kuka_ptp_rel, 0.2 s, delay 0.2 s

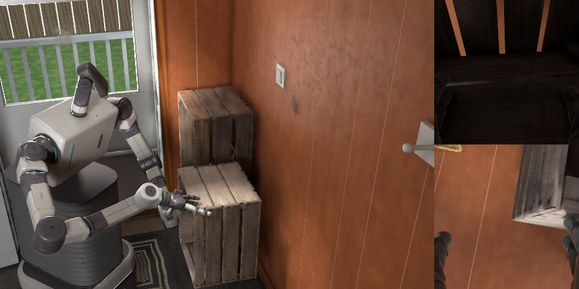R joints 83 37 -86 113 11 -36 -44, 704 57 772, 64 64 -42, -76 61 -22, 126, tips 0 -75 146, 12 74 147, -12 74 147. L joints 33 21 -47 86 -81 -94 7, 646 283 704, 63 74 24, -77 63 6, 126, tips 0 76 145, 12 -74 147, -12 -74 146. Torso joints 74. Camera 1556 -1347 1947, -43 77 -48, 87 49 0

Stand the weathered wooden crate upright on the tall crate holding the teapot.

R: PTP_REL {A1 -1.64, A2 -0.75, A3 0.03, A4 -2.02, A5 0.66, A6 1.21, A7 -0.61}
R: SET_index({index_x 0.0, index_y 1.6, index_z 0.6})
L: PTP_REL {A1 -0.65, A2 -1.07, A3 0.28, A4 -2.63, A5 -0.12, A6 0.48, A7 0.80}
L: GRIP(125.8)
L: SET_thumb({thumb_x 0.0, thumb_y -1.2, thumb_z 1.2})
L: SET_middle({middle_x 0.0, middle_y -1.4, middle_z -0.4})
SET_torso({t1 17.9})
